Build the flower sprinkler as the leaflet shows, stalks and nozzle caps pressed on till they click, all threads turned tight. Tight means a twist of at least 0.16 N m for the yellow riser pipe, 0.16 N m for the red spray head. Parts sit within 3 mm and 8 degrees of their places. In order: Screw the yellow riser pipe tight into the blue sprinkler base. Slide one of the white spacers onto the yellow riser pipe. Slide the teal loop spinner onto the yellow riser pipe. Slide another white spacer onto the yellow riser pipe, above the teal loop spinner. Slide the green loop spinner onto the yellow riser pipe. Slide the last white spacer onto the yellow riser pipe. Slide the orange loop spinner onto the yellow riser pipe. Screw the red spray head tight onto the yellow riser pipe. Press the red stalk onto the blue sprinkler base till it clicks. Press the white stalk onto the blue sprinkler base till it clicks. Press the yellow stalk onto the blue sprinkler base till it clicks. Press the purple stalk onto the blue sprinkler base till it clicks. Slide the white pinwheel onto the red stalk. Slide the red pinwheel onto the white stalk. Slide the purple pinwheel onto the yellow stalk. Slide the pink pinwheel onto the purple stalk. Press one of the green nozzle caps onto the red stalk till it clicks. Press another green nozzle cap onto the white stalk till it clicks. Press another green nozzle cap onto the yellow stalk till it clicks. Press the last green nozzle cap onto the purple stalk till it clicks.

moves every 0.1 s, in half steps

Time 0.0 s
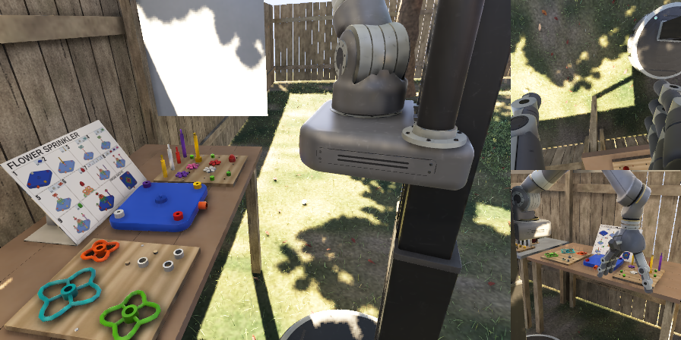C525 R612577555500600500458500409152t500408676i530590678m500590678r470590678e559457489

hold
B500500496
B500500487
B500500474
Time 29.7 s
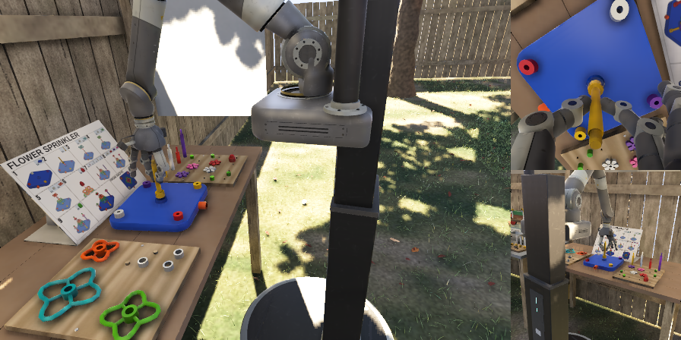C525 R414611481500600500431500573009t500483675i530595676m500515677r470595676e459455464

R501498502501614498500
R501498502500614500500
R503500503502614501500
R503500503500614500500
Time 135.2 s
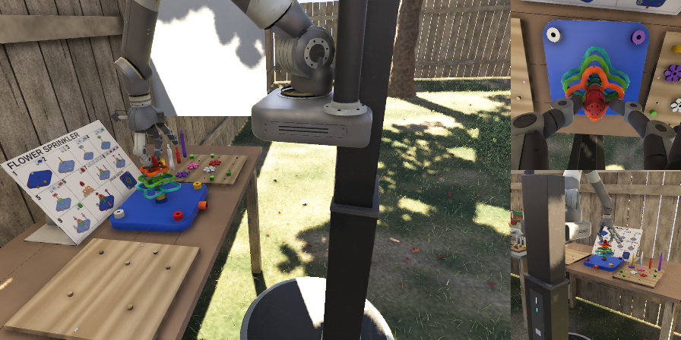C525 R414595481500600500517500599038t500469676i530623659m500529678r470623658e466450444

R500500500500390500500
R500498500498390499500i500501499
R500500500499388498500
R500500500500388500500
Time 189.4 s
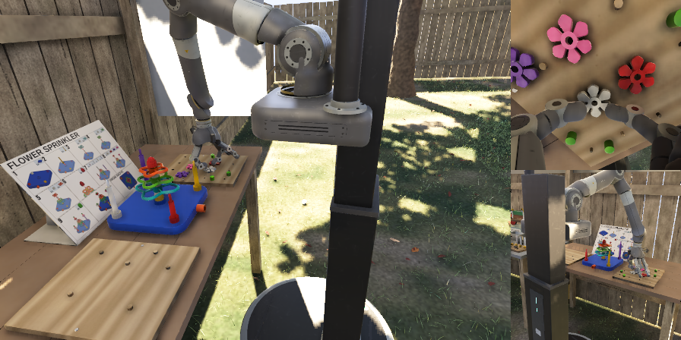C525 R448634546501600500577500564022t500476658i530625657m500522660r470624657e454478499

R502520501t500502500m500495500
R500512500t500503500m500495500
Rt500503500m500495500
R500502500t500503500m500495500
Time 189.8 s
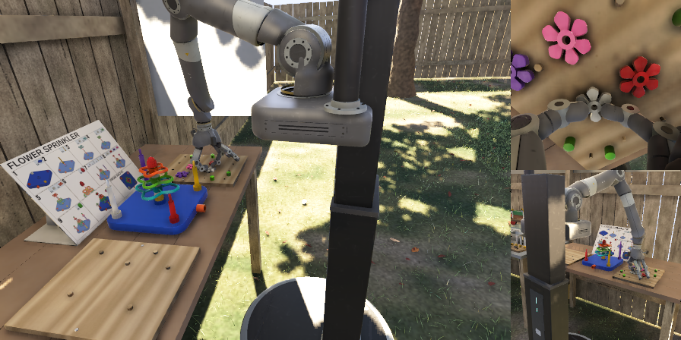C525 R448636546500600500577500564013t500479658i530625657m500516660r470624657e453480500

Rt500504500m500495500
Rt500499500m500499500
Rt500501499i500498502m500497498r500498502
Rt500503497i500494505m500494496r500493506
Rt500504498i500493506m500493496
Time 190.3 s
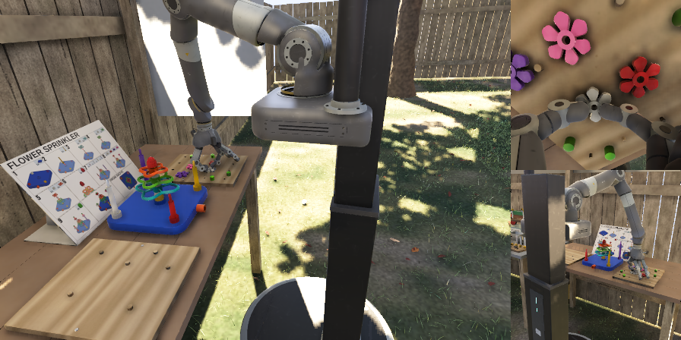C525 R448636546500600500577500564013t500479658i530623659m500515660r470622659e453480501

Ri500492506r500492506
R500500500t500505498i500492506m500492496r500492506
R500488500i500492506r500492506e498492491
R501470498i500492505r500492505e502478484
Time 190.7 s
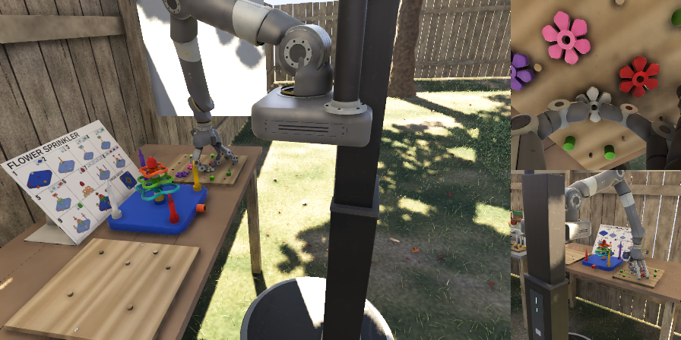C525 R448636546500600500577500564012t500479658i530614665m500515660r470613666e453479500

R499440496i500492505r500492505e509456469
R499416487i500492505r500492505e515438454
R494404463i500492505r500492505e518424434
R491404435500500500500i500492504r500493504e522422415
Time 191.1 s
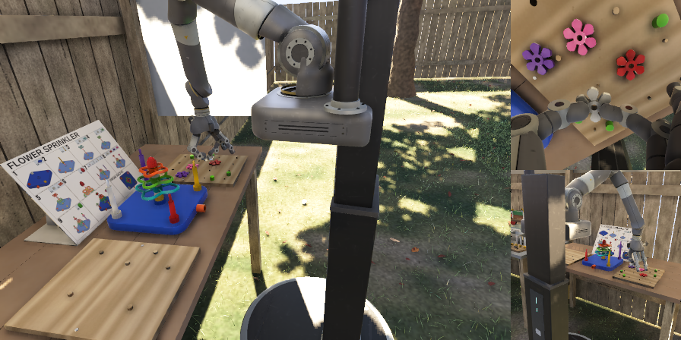C525 R447619542500600500577500564012t500479658i530603672m500515660r470603673e457466490

R487416411i500493504
R484432394i500494503
R481448387
R481460381
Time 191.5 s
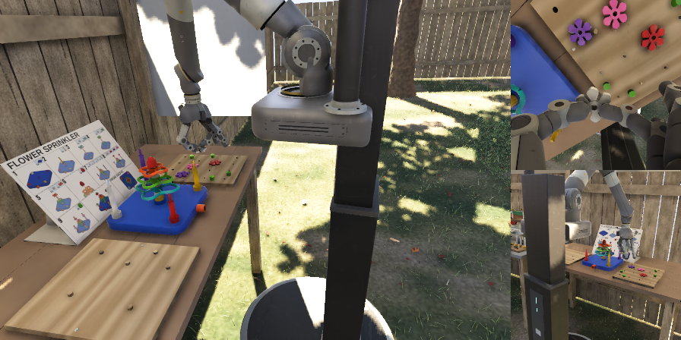C525 R444603520499600501577500564012t500479658i530596676m500515660r470598675e463451469

R482470377
R482476377
R482482377
R480488376498502499500
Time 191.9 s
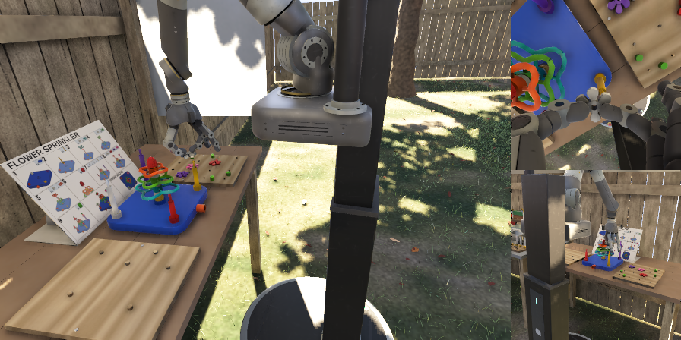C525 R440597493500600500577500564012t500479658i530595676m500515660r470598675e470445448

R480494376
R480500376
R482508377
R483516383
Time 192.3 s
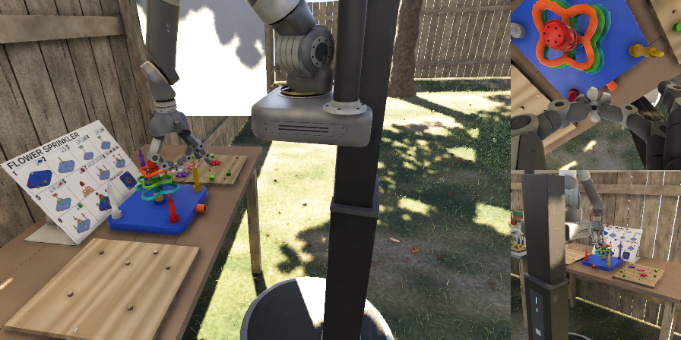C525 R435597465500600500578500563012t500479658i530595676m500515660r470598675e476445431

R487524405
R490530433
R493530467
R497526489
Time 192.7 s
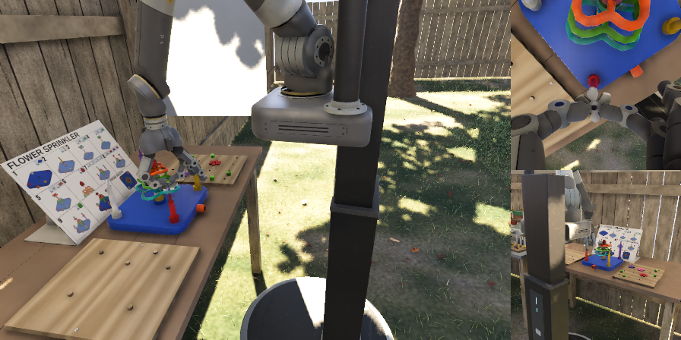C525 R433603449500600500578500563012t500479658i530595676m500515660r470598675e476450421

R500516500
hold
hold
hold
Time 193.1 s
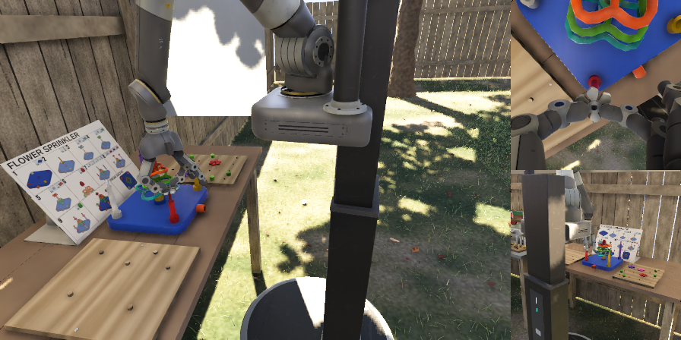C525 R433605449500600500577500563012t500479658i530595676m500515660r470598675e474451422

R500506500501500502500
R500514500
R500516500
R500518500499500502500
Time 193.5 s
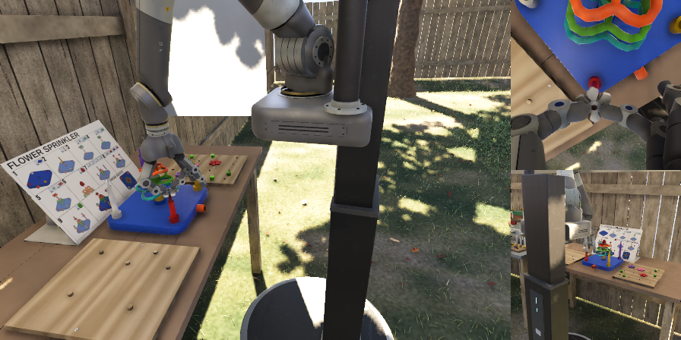C525 R433608449499600500577501563012t500479658i530595676m500515660r470598675e472452422

R500520500
R502522501
R500520500
R500518500
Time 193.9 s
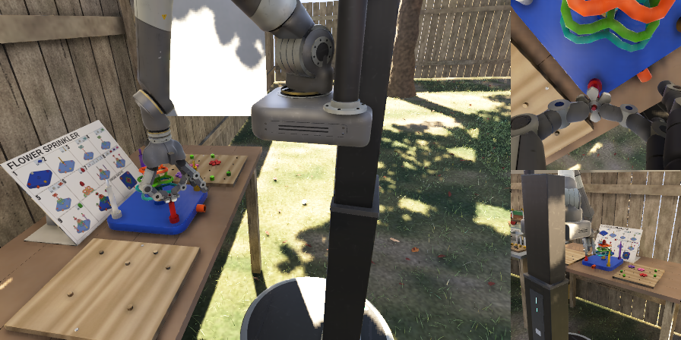C525 R433613449498600500578501563012t500479658i530595676m500515660r470598675e469454424

hold
hold
hold
R500500500
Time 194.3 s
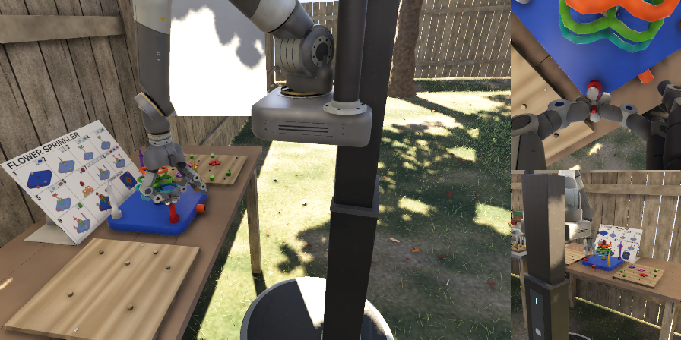C525 R433614449498600500578501563012t500479658i530595676m500515660r470598675e468455424

Rt500504498m500494497r500499500
R500502500t500501499m500498499
Rt500499500m500501500r500501500
Rt500498500m500502500r500501500
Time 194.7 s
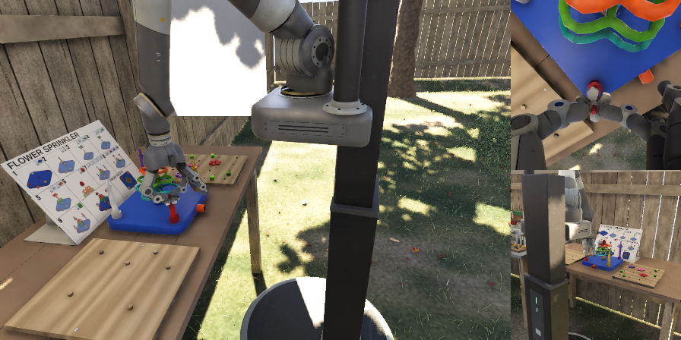C525 R433614449498600500578501563013t500479658i530595676m500515660r470599675e468455424

R500498500t500496500m500504500
R500486500t500495500m500505500
R500468500t500493500i500514492m500510500r500512492
R501450502t500495500i500517491r500519488
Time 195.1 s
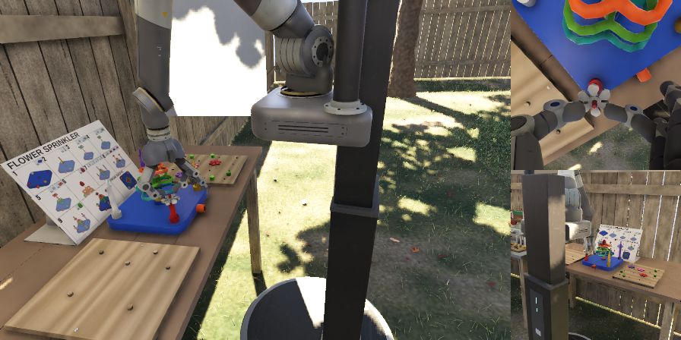C525 R433609449498600500578501563026t500473658i530602673m500522660r470604672e470453424

R502440509i500517490r500520487
R505448533i500516489r500514489
R512464563i500512490r500508493
R515476597i500509492
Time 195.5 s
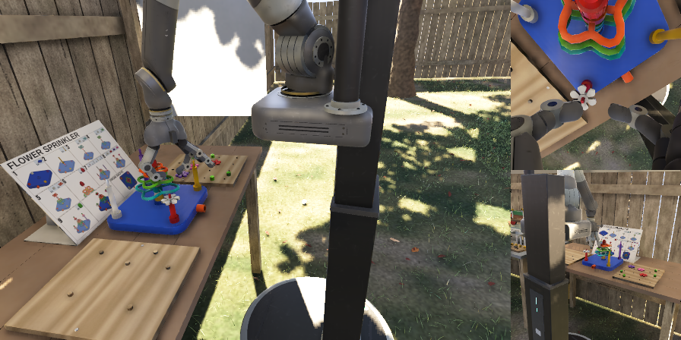C525 R435599459498600500577502563032t500471657i530620661m500526660r470622659e477446427

R518484621501500498500i500504496r500503497
R522492631i500503497
R520496630i500503497r500501499
R520500632
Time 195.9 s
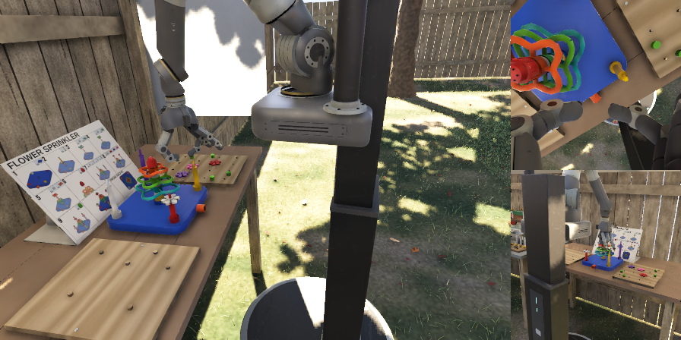C525 R439597488499600500577501563032t500471658i530618663m500526660r470624657e472444444

R521506633i500506494
R522510631501500498500
R522514631
R521520628
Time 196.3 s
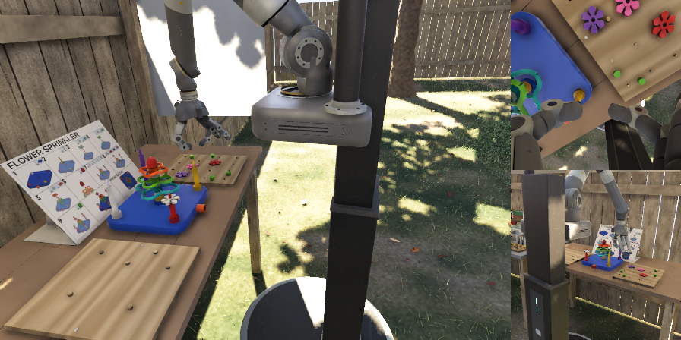C525 R444600517500600500577501564032t500471658i530619662m500526660r470624657e466448464

R521526628
R521532626
R522540624500498500500e475554589
R519552619e477566591
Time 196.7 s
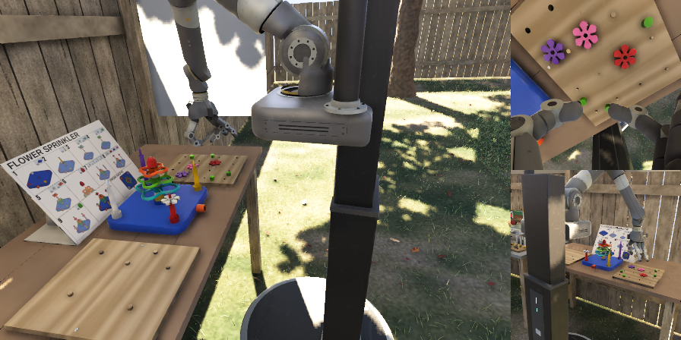C525 R449608545500600499577501564032t500471658i530619662m500526660r470624657e460458485

R517564611502500501500e485570591
R515576587
R510580561
R504564532
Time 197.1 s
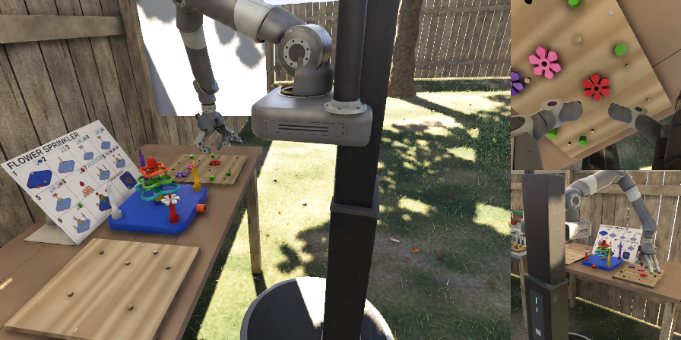C525 R452625563500600499577500564032t500471658i530619662m500526660r470624657e457475503

R500542508
R498518499
hold
hold
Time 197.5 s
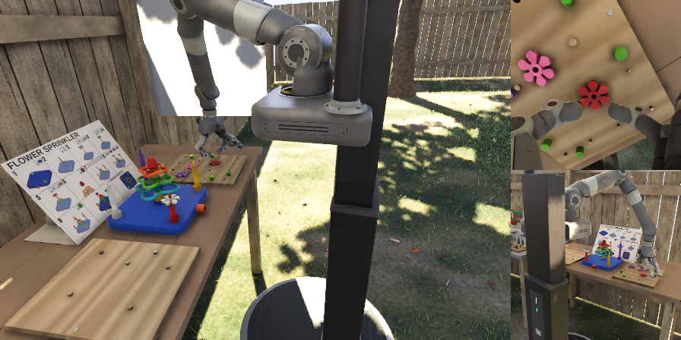C525 R452628563500600500577500564032t500471658i530619662m500526660r470624657e457479506

hold
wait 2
R499500498
hold
hold
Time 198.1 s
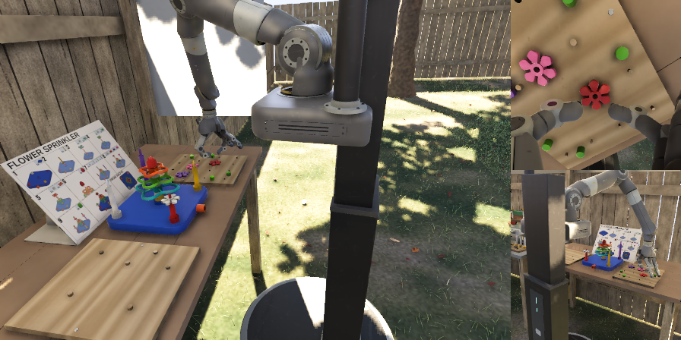C525 R452628563500600500577500564032t500471658i530619662m500526660r470624657e457479506

hold
R502514501t500505500m500495500
R502528501
R499534502
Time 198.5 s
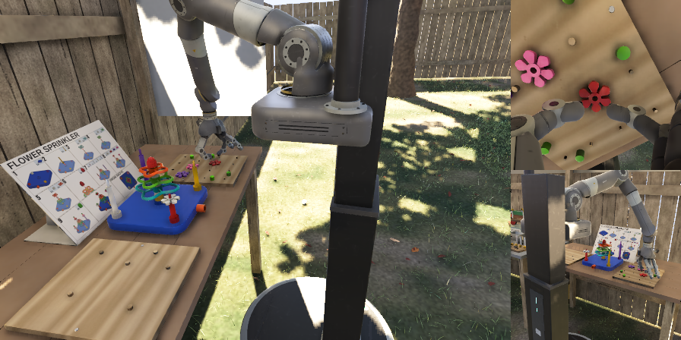C525 R452631563500600500577500564028t500473658i530619662m500524660r470624657e456481507

R499530502t500503500m500495500
R501522498t500503500m500495500
R501512498t500503500m500495500
R500504500t500504500m500495500
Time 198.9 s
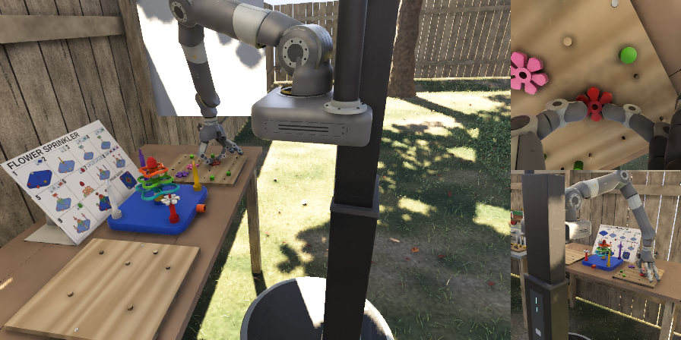C525 R452636563500600500577500564017t500477658i530619662m500518660r470624657e456485509

Rm500496500
Rt500504500m500496500
Rt500501500m500501500
Ri500505495m500498499r500499501
Rt500502498i500502498m500495497r500496504
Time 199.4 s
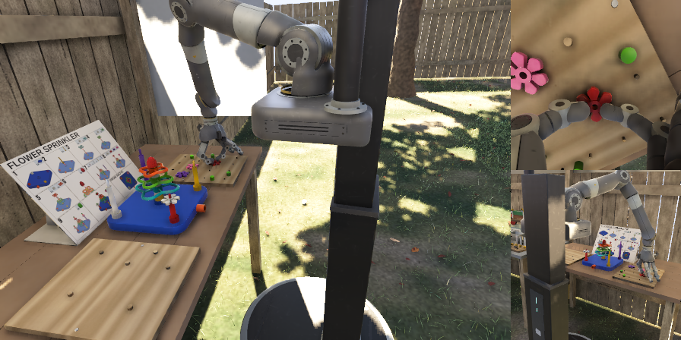C525 R452636563500600500577500564013t500480658i530619662m500516660r470624657e456485509

Rt500503498i500498502m500492496r500493506
Ri500495504r500492506
R500500500t500504498i500494504m500492497r500492506
R500488500i500494504r500492506
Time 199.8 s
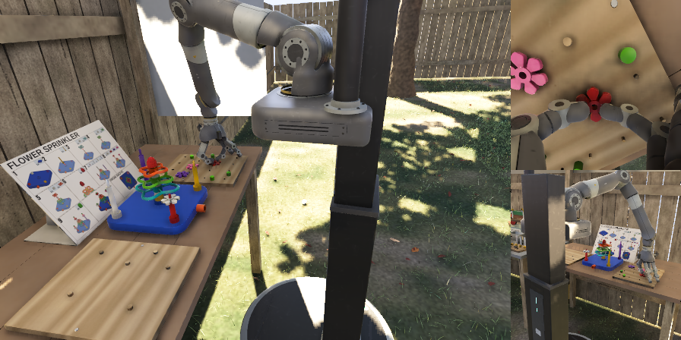C525 R452636563500600500577500564012t500479658i530612668m500515660r470615665e456485509

R501468498i500495504r500492505
R496438493500498500500t500505498i500493504m500492496r500492505
R488412482500494500500r500492505
R475400462501490498500r500492505
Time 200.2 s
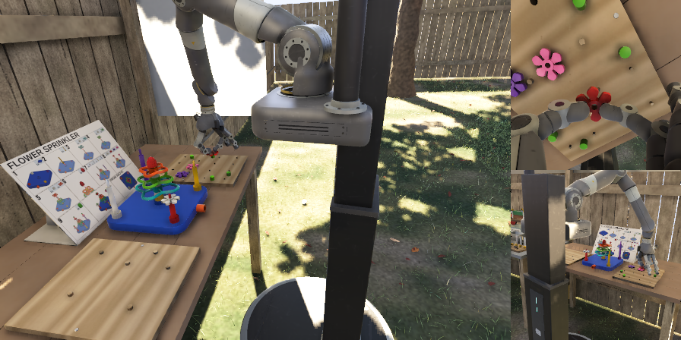C525 R450621561499600501575500566012t500479658i530604672m500515660r470605671e457475503

R462400442499484498500i500495503r500492505
R452410427498478499500i500494503r500492504
R446422417498476499500
R442436411499476498500
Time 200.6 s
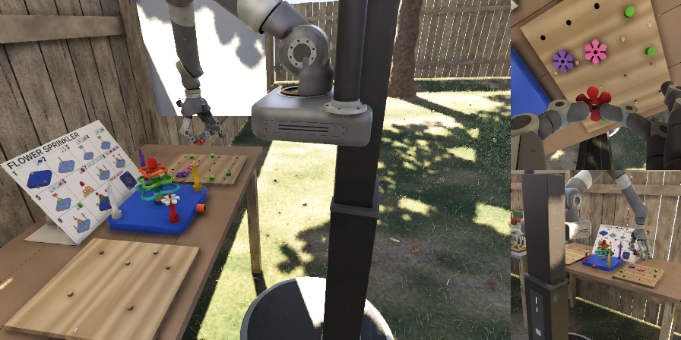C525 R439602544499600500563500578012t500479658i530598675m500515660r470596676e460459485

R437446404499474498500i500497501r500498501
R434456401500472500500
R435462399500470500500
R435468399498470499500
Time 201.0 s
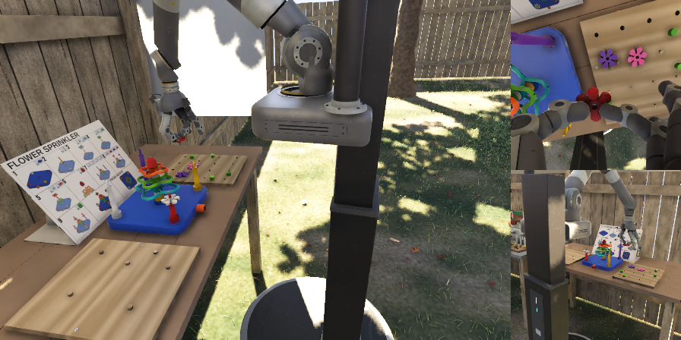C525 R425592522500600501544500590012t500479658i530596676m500515660r470595676e463451468

R433474398498472499500i500499500
R433480398498472499500
R433484398498470499500
R431488398500470500500
